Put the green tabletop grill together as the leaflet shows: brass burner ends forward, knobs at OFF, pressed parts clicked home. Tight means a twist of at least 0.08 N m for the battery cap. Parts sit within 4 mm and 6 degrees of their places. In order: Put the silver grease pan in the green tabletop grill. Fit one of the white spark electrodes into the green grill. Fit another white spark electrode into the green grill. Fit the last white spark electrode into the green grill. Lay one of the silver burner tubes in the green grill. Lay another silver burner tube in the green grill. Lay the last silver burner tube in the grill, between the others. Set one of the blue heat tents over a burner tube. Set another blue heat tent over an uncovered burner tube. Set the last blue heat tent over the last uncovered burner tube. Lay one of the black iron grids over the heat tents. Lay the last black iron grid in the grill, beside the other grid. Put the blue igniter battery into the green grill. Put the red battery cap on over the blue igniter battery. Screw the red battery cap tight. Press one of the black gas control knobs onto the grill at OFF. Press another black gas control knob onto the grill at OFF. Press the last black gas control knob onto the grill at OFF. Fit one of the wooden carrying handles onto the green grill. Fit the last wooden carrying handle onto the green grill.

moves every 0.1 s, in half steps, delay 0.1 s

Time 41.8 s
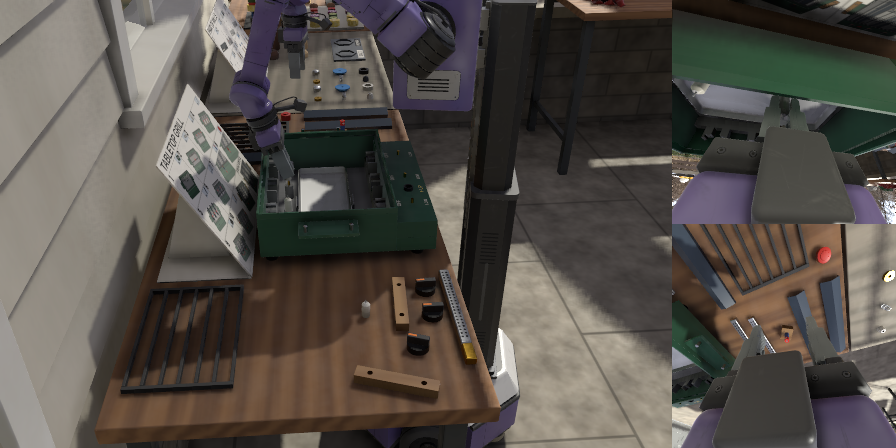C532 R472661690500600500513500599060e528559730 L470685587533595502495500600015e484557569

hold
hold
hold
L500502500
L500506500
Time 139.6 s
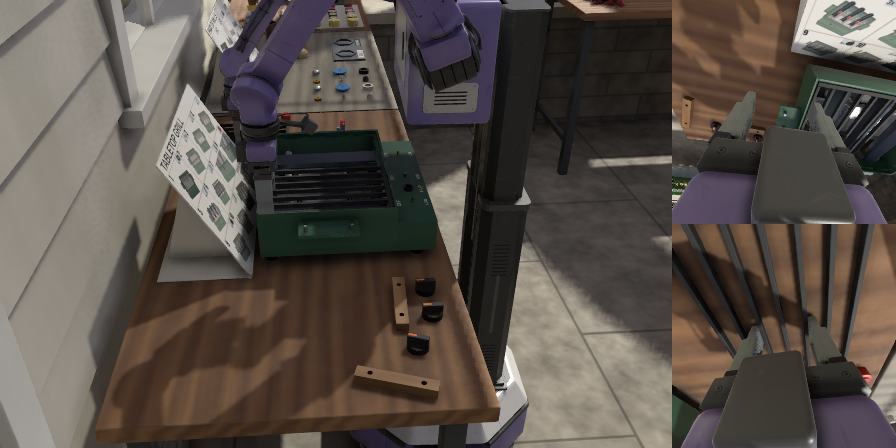C532 R429706684500600500495500600065e484585688 L465661515500600499495501600077e518540512

R529358501
R549336501 L505498496502500501500
R560334502
R568338502 L503500500
R568348502e602398519
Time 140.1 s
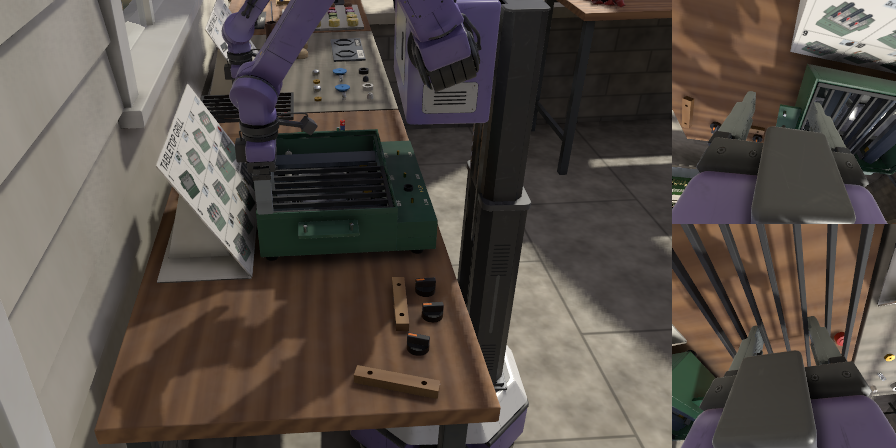C532 R436677685500600500495500600065e497560691 L466661515500600500495500600077e518541512

R558370502
R546398501
R529434501
hold
hold
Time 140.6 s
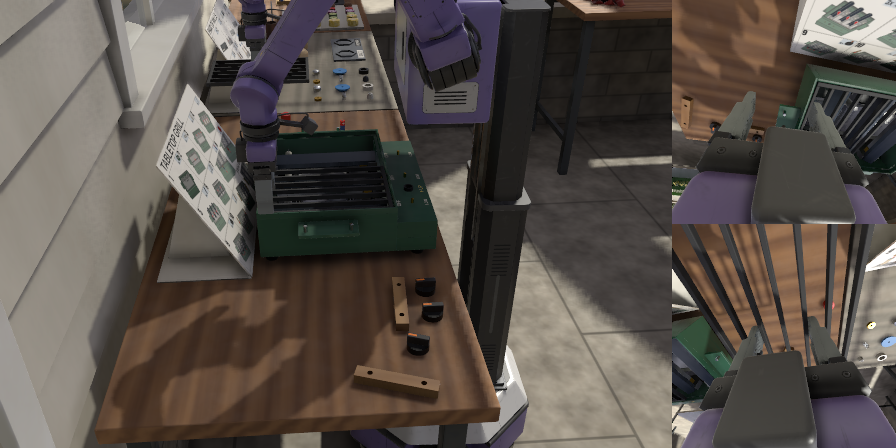C532 R446657685500600500495500600065e511548693 L466661515500600500495500600077e518541512

hold
hold
hold
hold
hold
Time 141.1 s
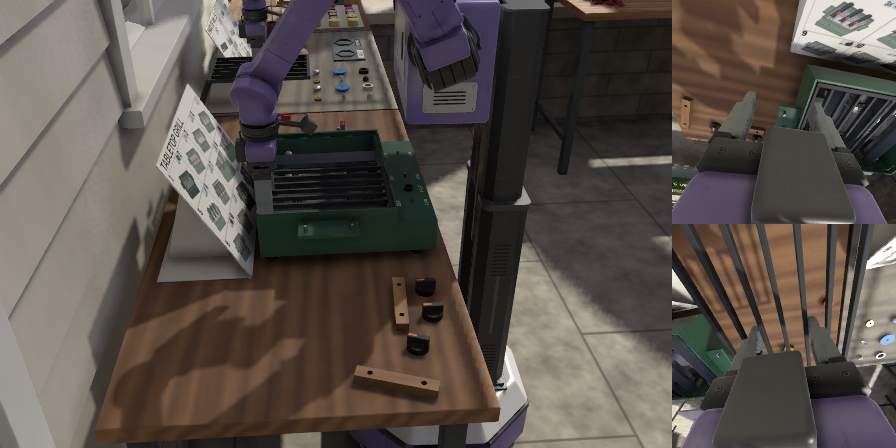C532 R446656685500600500495500600065e511548693 L465661515500600500495500600077e518541512

R504490498
hold
hold
hold
hold
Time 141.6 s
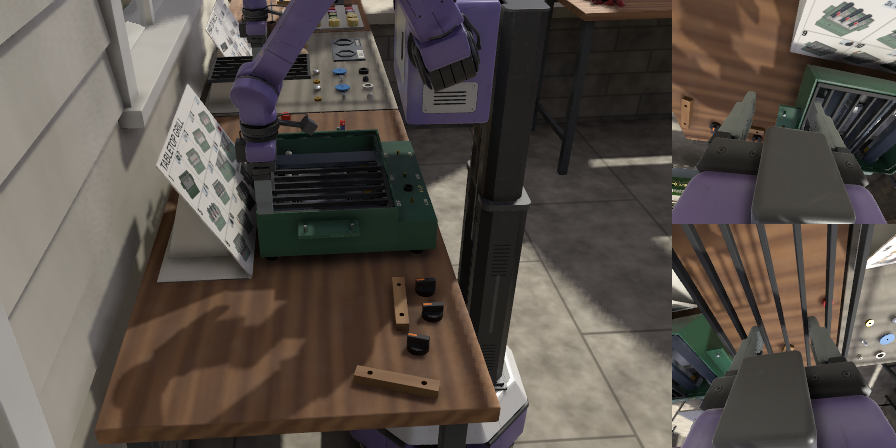C532 R447656685500600500495500600065e512548693 L466661515500600500495500600077e518541512

hold
B499500501
B493500507
B482500519
R505490496 B468499534
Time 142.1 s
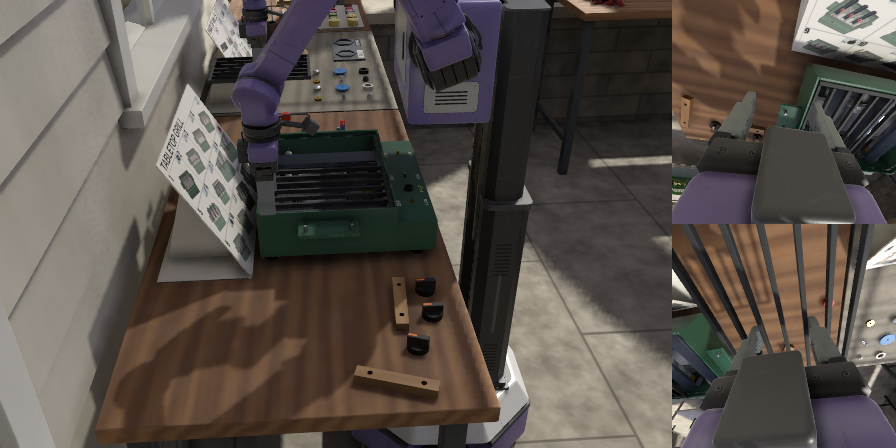C532 R447656683501600500493500600065e513548692 L469661513501600500493500600077e523541511

R510486493 L514496495 B456498548
B446497557
R509488494 B440497563
L506498499 B437496566
R502496501500498500500 L502498501500498500500 B437496567
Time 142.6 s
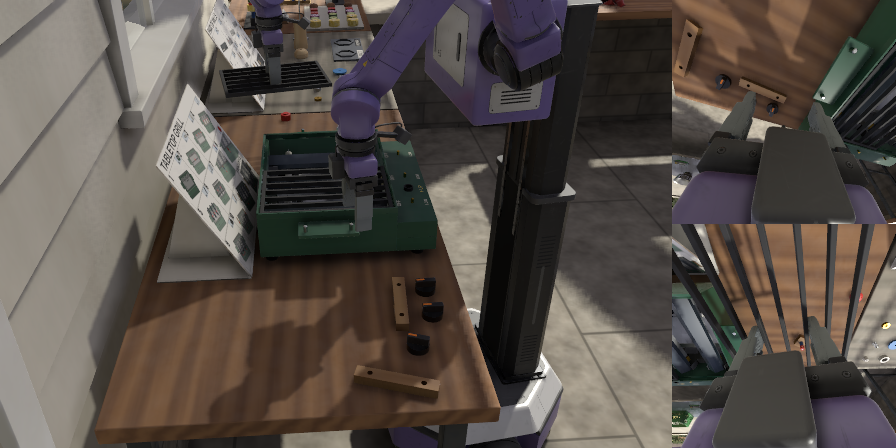C532 R461655658500600500472500596065e523548681 L520661497500600500472500596077e571541507

B439496563
R502494501 B445497556
B454498548
R499494502 B465498536
L494500501 B477499524
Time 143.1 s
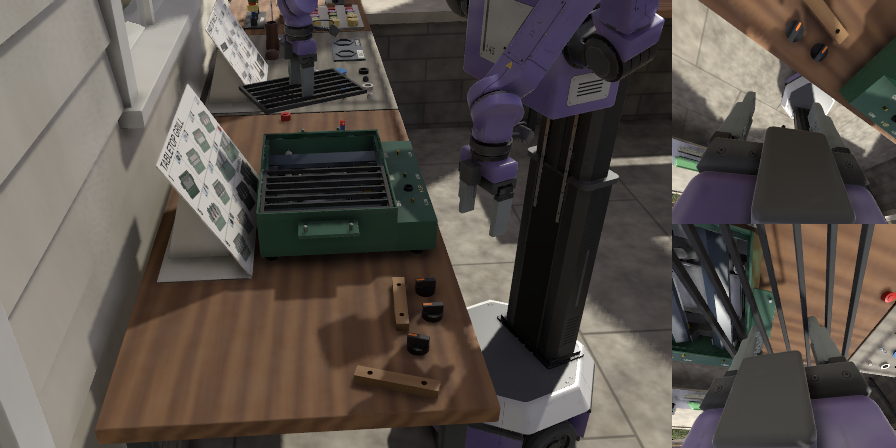C532 R479655639499600500453499588065e534548674 L569661493500600500453500588077e617541512

R492498501
R493498503498502499500 L492502501
L493502500
hold
hold
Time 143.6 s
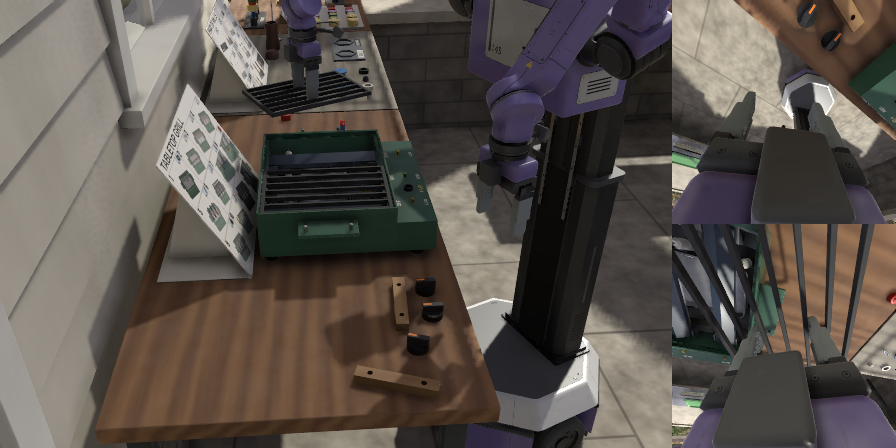C532 R479656639500600500452500588065e535548674 L570661493501600500451500587077e620540514

L507498500499502502500
hold
hold
hold
R508500476500508500500
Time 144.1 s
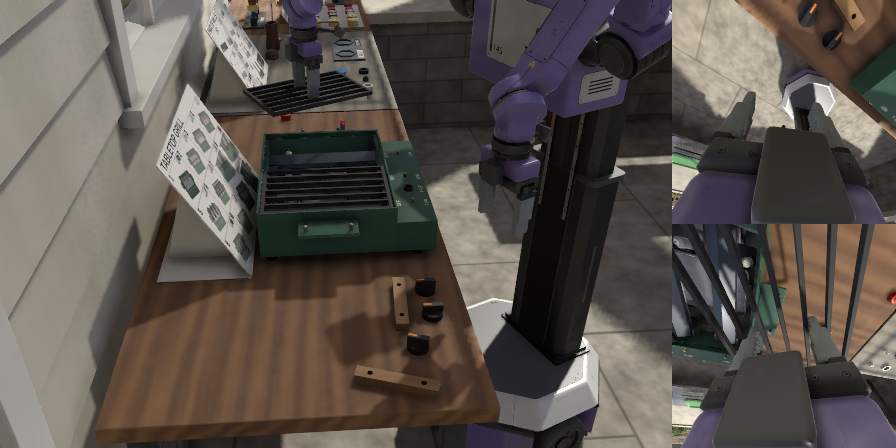C532 R480656638500600500452500588065e535548674 L571661493500600500452500588077e620540514

R519504447500518500500
R528510409500530500500
R535516383500538500500
R537522367500542500500
R540528363500544500500
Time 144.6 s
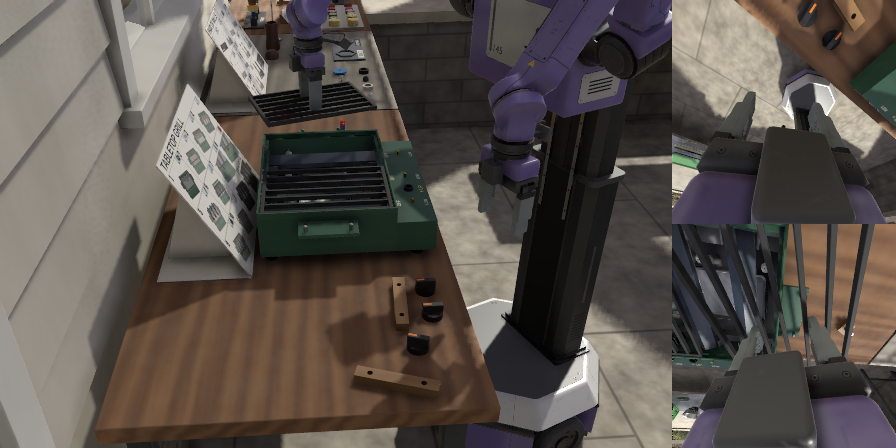C532 R484659624500600500469500595065e534547663 L571661493500600500452500588077e620540514

R539538375500540500500
R534548394498534499500e491532407
R524556429498522499500e484538434
R514554461e480536459
R506538485499504502500e485526477
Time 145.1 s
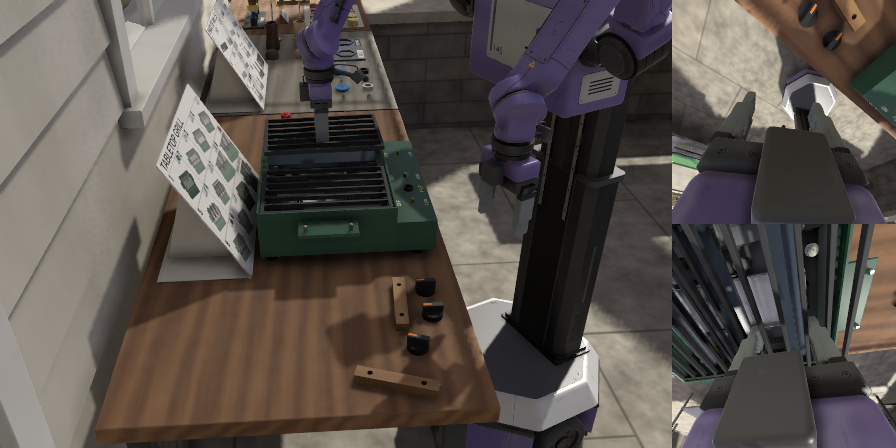C532 R490669602501600500494500600065e533552641 L571661493500600500452500588077e620540514

hold
hold
R503494502500500500500
hold
hold
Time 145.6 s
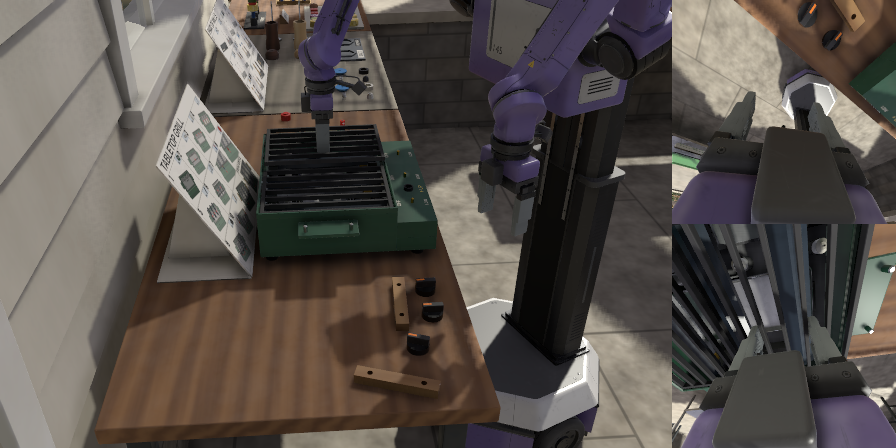C532 R490673601500600500495500600065e531555638 L571661493500600500452500588077e620540514

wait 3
R502492501
hold
hold
R500498503
R499504504
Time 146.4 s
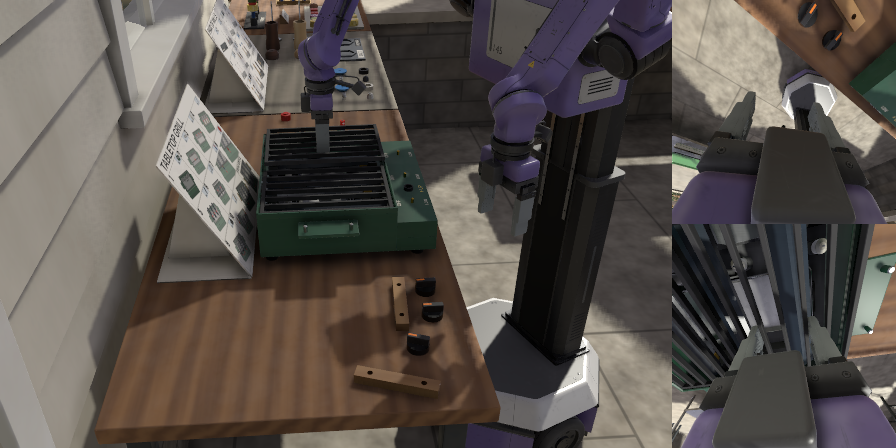C532 R490673601500600500495500600065e531555638 L571661493500600500452500588077e620540514

R499516504
R499524502
R500518500
hold
R503498500
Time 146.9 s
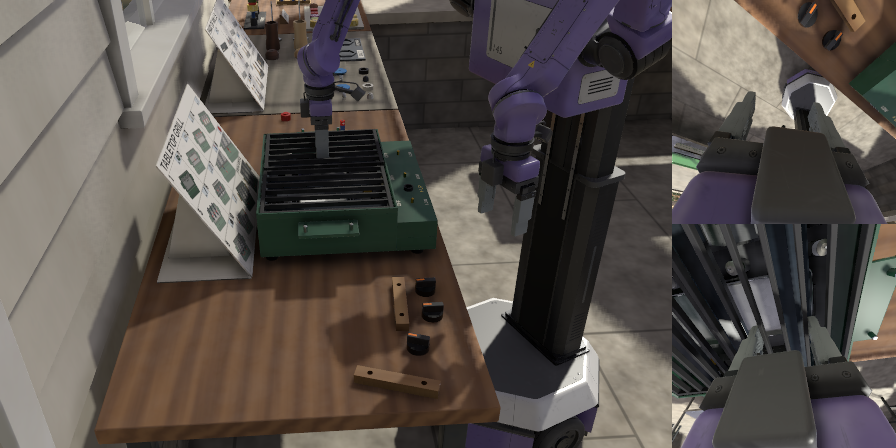C532 R489678601500600500495500600065e529558637 L571661493500600500452500588077e620540514

hold
R503494500498500499500
hold
hold
hold
R502500501498500499512
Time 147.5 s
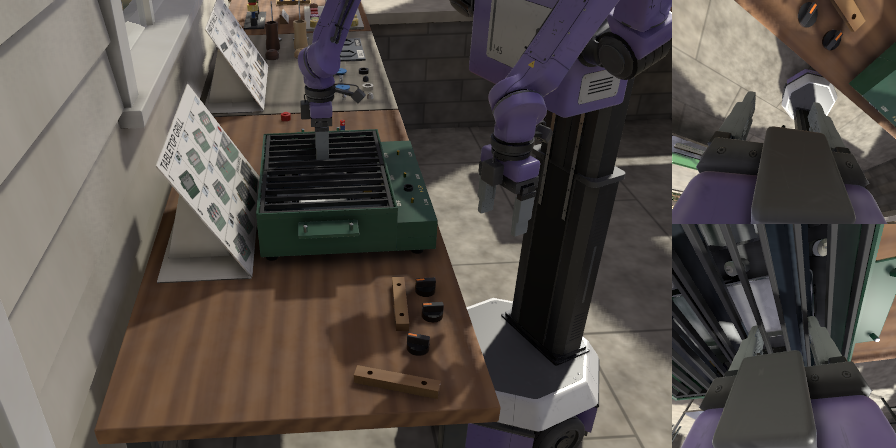C532 R489678601500600500495500600065e529558637 L571661493500600500452500588077e620540514

hold
R504500501
hold
hold
hold
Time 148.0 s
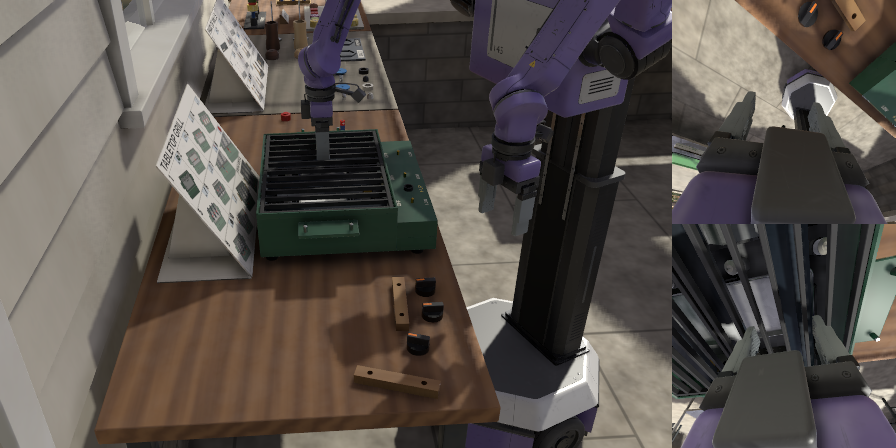C532 R490678601500600499495501600077e529558637 L571661493500600500452500588077e620540514

R500484503
R499456504
R504438522502492501500
R509440553502480501500
R516462591500466500460
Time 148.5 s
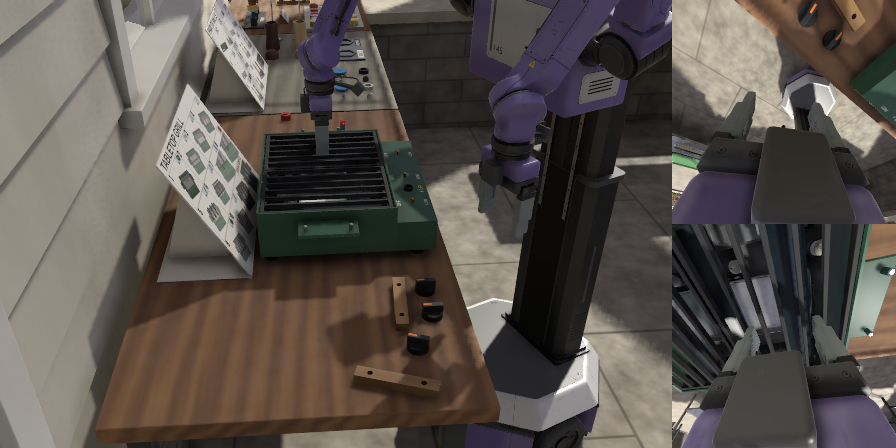C532 R490673602500600499494501600077e531555640 L571661493500600500452500588077e620540514

R520490626500454500460
R522510647501446498460
R525520656501442498500
R527522658501440498500e509496625
R528522659500440500500e515502629
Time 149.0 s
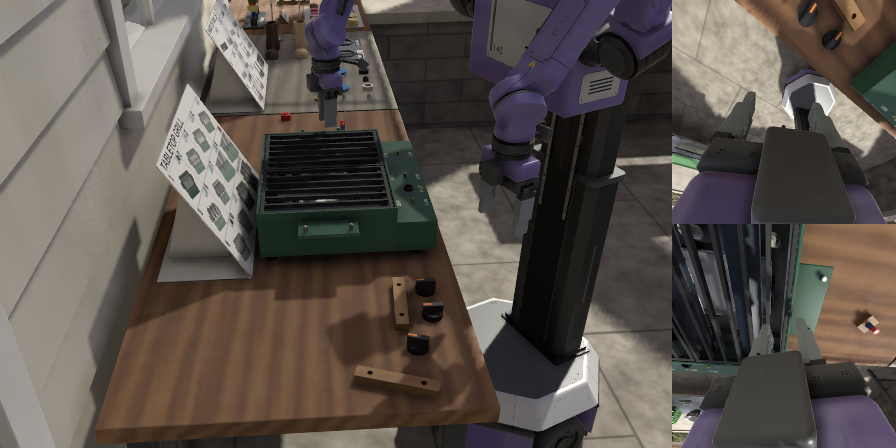C532 R493670626500600499464501593036e533548659 L571661493500600500452500588077e620540514

R527522660502440501500e524508631
R526522662502440501500
R526524662502440501500
R526524662503442500500e545516602
R525524646503446500500e538508567
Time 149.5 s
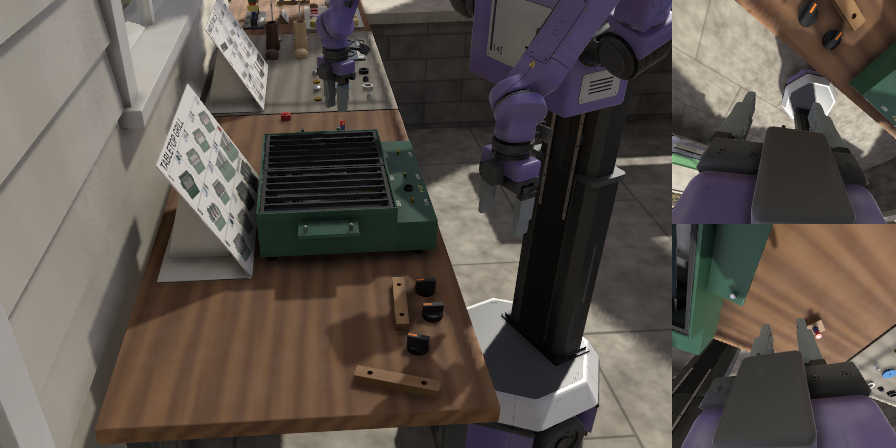C532 R499675662500600498425501567036e540551691 L571661493500600500452500588077e620540514

R523518622503456500500e529500535
R515512585503468500500e517496515
R506504549e508496503
hold
R499500509
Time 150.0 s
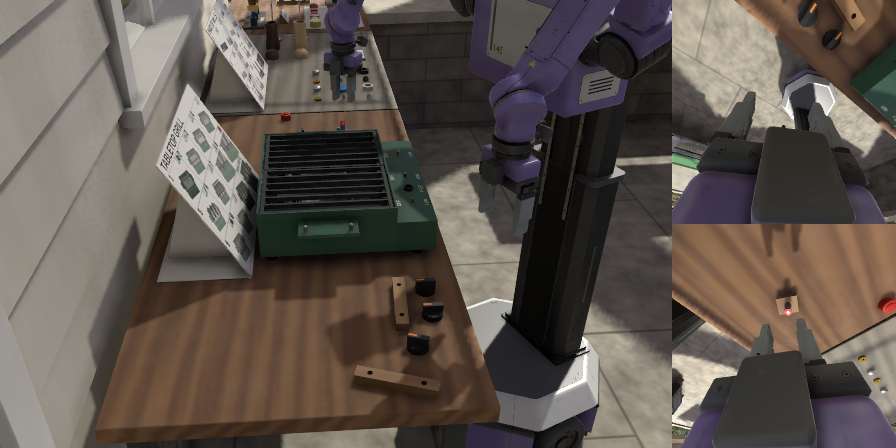C532 R503678681501600499411501546036e544551696 L571661493500600500452500588077e620540514

hold
hold
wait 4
R498500499
hold
hold
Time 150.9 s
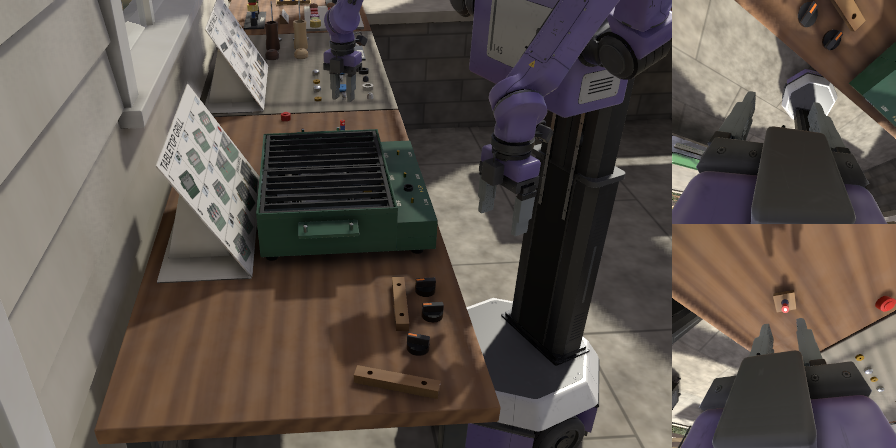C532 R503678682500600500411501545036e544551696 L571661493500600500452500588077e620540514

hold
R497532498e468514482
R494564498e441532472
R494588498
R496590499
R497570500
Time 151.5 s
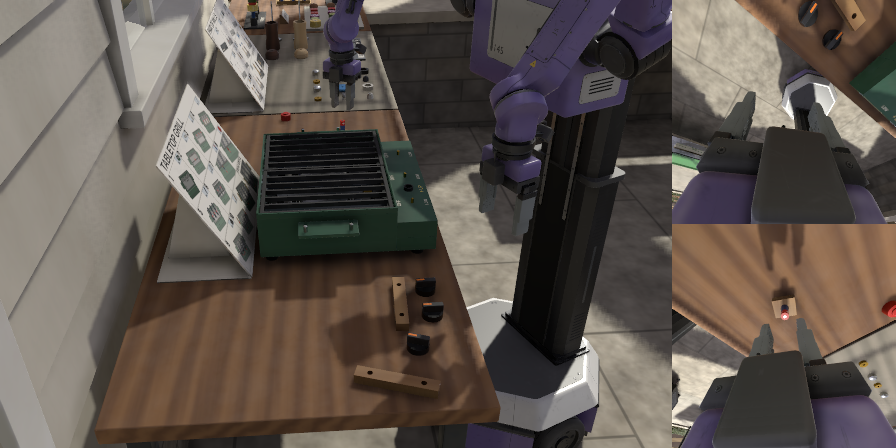C532 R502686682501600500411501545036e537555692 L571661493500600500452500588077e620540514

R500544500
hold
R503506500
hold
R500500500500500500464
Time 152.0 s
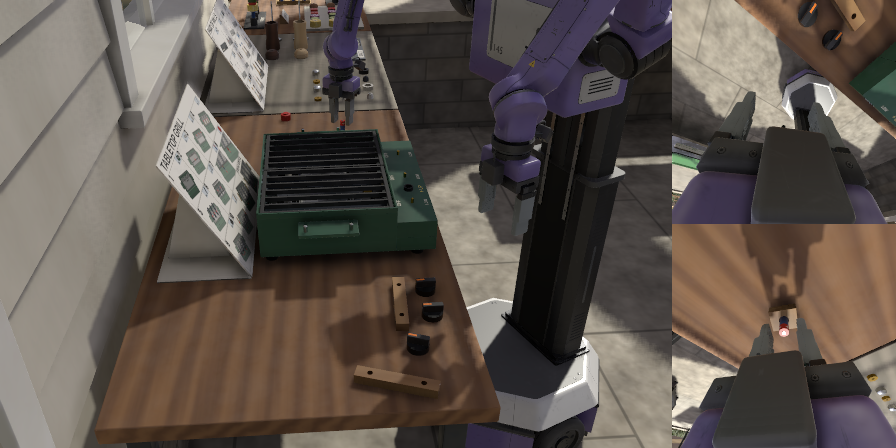C532 R502695682501600500411501545036e530562690 L571661493500600500452500588077e620540514

hold
hold
hold
hold
hold
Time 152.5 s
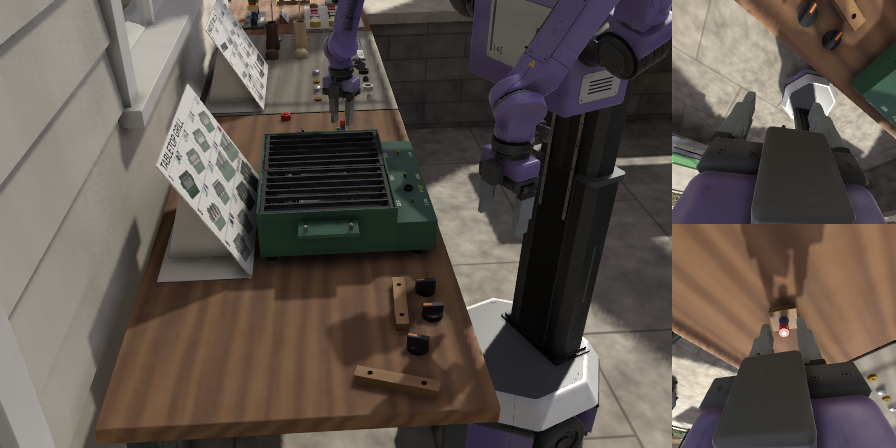C532 R502695682501600500411501545018e530562690 L571661493500600500452500588077e620540514

hold
hold
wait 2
R501466498
R503432492
R511406461500504500500
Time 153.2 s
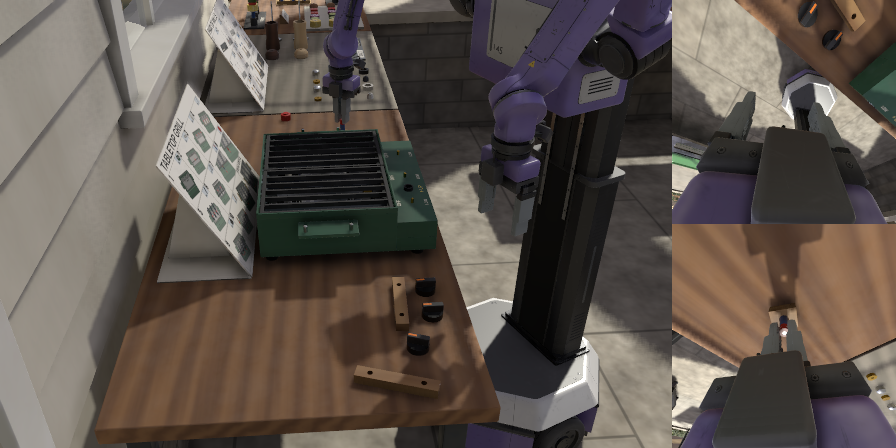C532 R502693682500600500411501545012e530561690 L571661493500600500452500588077e620540514

R525400424500510500500
R538410387500516500500
R545422362500518500500
R549430350500520500500
R550434346498520499500e544450411
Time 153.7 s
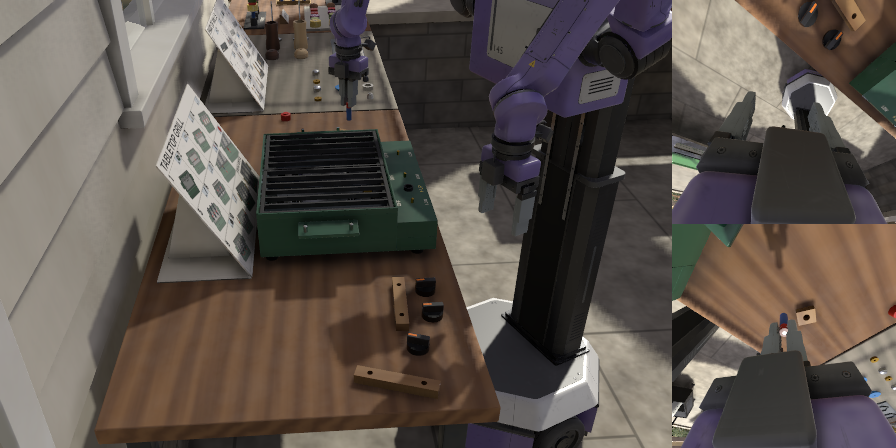C532 R507674663499600500415499553012e541545680 L571661493500600500452500588077e620540514

R551436344498520499500e547458421
R552440345498520499500
R553446341498520499500
R554456337498520499500
R553470334497520498500
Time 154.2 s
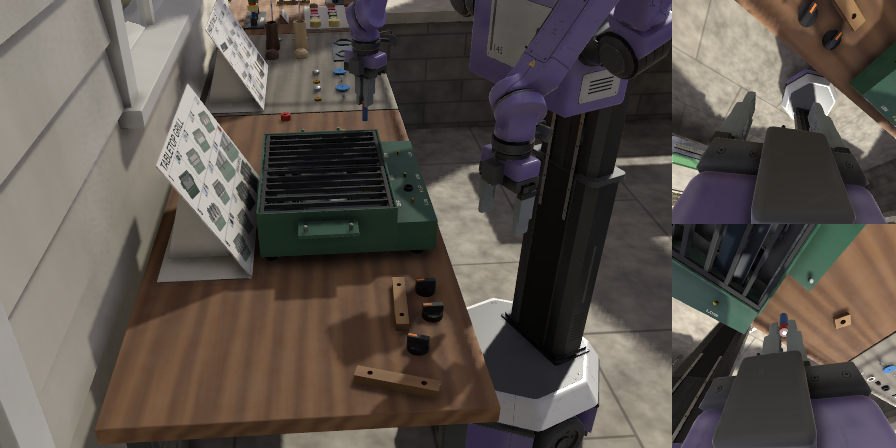C532 R517662632499600501423499564012e551536661 L571661493500600500452500588077e620540514

R554484329497522498500
R554496329497522498500
R555506328497522498500
R557512329497522498500
R557516329497520498500e505540400
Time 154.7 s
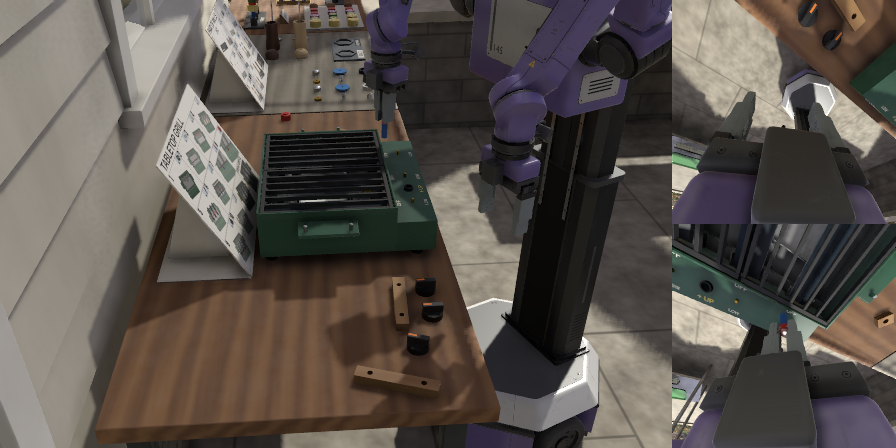C532 R527659598499600501434499575012e557536640 L571661493500600500452500588077e620540514

R556522333497520498500e483550414
R551530347497518498500e464558427
R539546385498514499500e453562442
R524558426497510500500e451558455
R511548464
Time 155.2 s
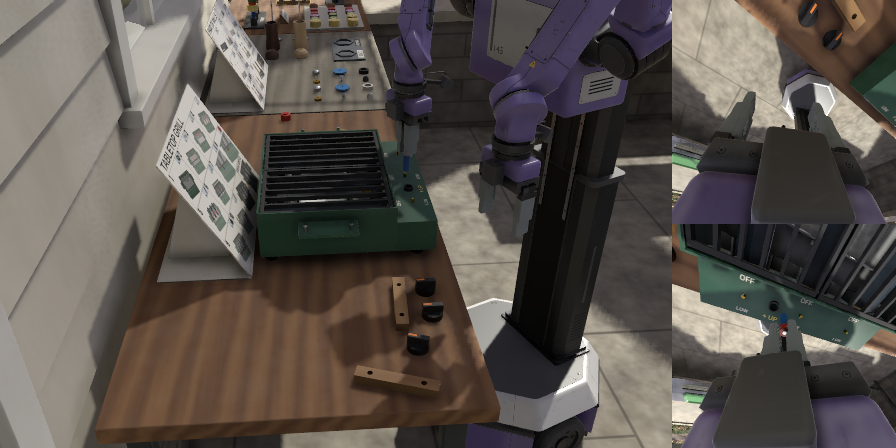C532 R537665569500600501444499583012e554546622 L571661493500600500452500588077e620540514

hold
R502510494
hold
hold
hold
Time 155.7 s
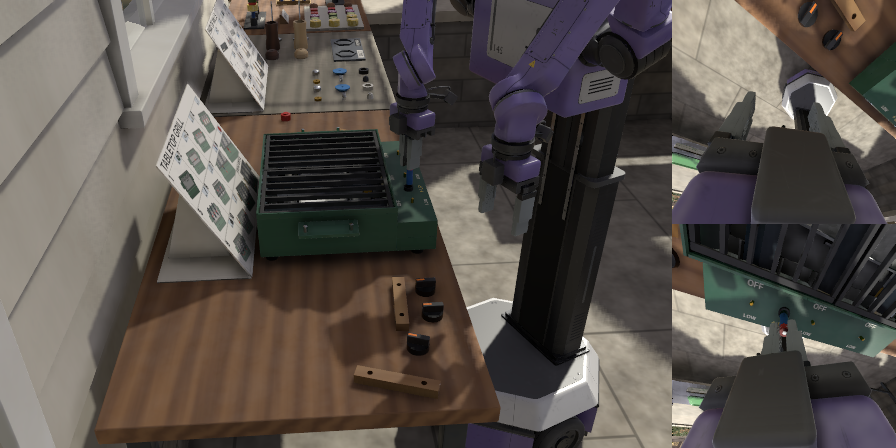C532 R538670565500600500445500584012e550551618 L571661493500600500452500588077e620540514

hold
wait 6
R499502502
R496506502e489506502
R496512502e483510503
R497514500e482512502
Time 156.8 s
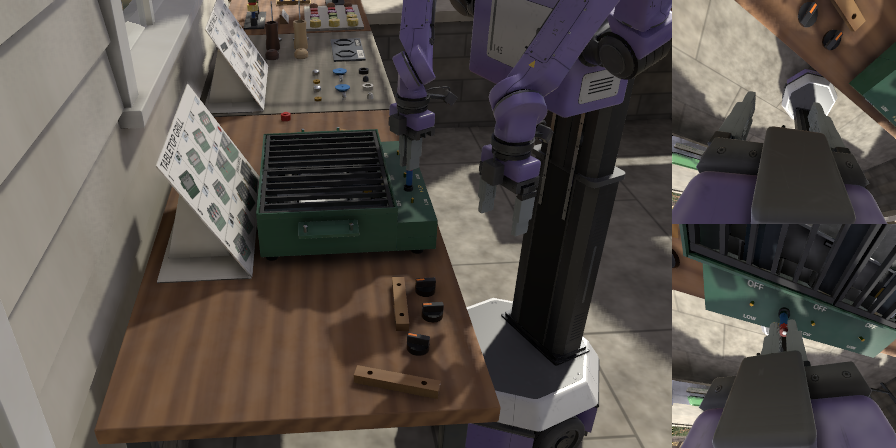C532 R537671566500600500445500584012e549552619 L571661493500600500452500588077e620540514

hold
R500506500
hold
hold
hold
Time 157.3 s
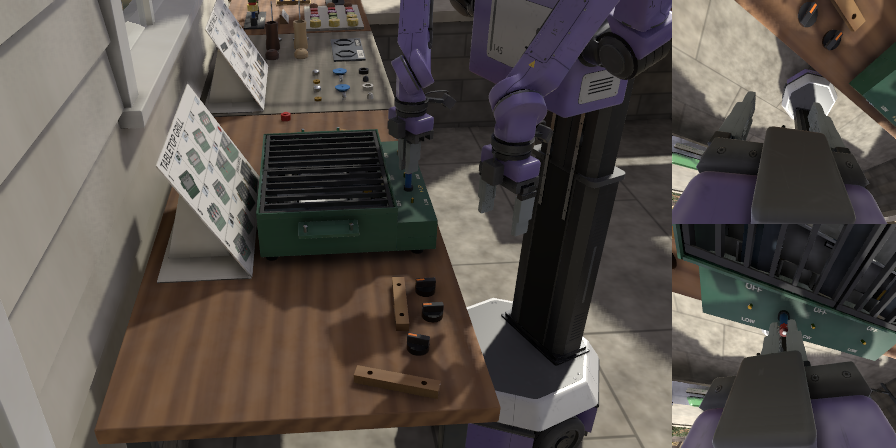C532 R537673566500600500445500584012e547553618 L571661493500600500452500588077e620540514

R500520500
R500538500e486524485
R502554501e477536481
R500554500e473538486
R500538500e480528490
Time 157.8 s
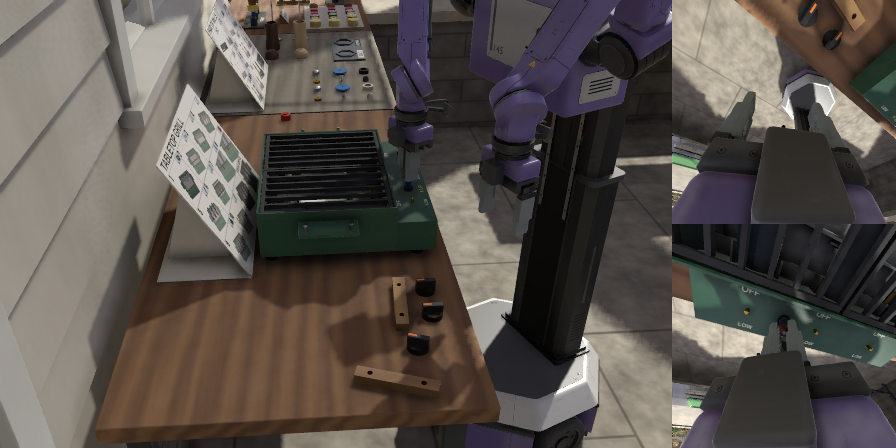C532 R537680566500600500445500584012e544558616 L571661493500600500452500588077e620540514

R500520500
hold
hold
hold
R500500500500500500514
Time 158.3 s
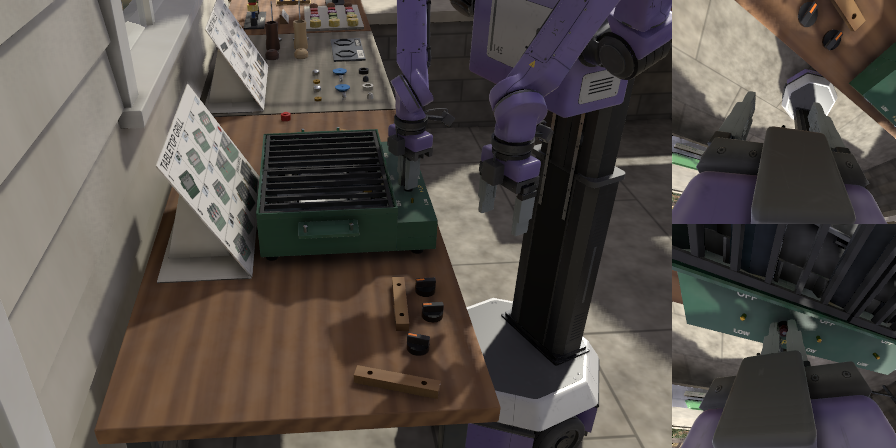C532 R537682566500600500445500584012e543560615 L571661493500600500452500588077e620540514

hold
hold
hold
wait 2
R500494500
R500466503
